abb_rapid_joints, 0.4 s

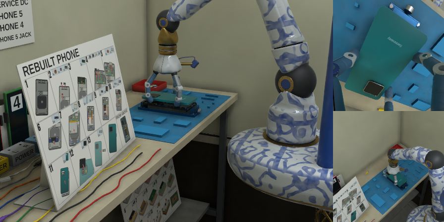R joints 19 18 17 110 -7 52 -89, 474 -34 50, 1 0 -100, 1 100 0, 101, tips 0 -66 146, 47 28 147, -47 28 147. Torso joints 403. Base. Camera -145 1287 477, 41 -86 -31, -90 -43 0
MoveAbsJ [19.2,18.2,17.1,110.3,-6.6,52.1,-88.5], vmax, fine, tool0;
g_MoveTo 100.7;
Set_thumb [0.0,-66.2,146.5];
Set_index [46.8,28.3,146.7];
Set_middle [-46.6,27.6,147.0];
Set_torso [403.3];
Set_base [0.0,0.0,0.0];

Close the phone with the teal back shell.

MoveAbsJ [18.7,19.3,16.9,111.7,-8.0,49.4,-88.5], vmax, fine, tool0;
g_MoveTo 85.5;
Set_thumb [0.0,-52.4,146.8];
Set_index [42.6,18.0,146.5];
Set_middle [-46.0,20.3,146.9];
Set_base [0.2,0.0,0.0];
